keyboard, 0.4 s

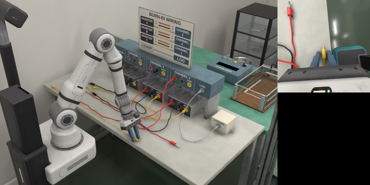R -24 1157 1389, 30 91 -29, -70 0 -71, 25. Camera 1173, 0 53 85, 100 1 0

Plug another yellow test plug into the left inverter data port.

> d1 x25
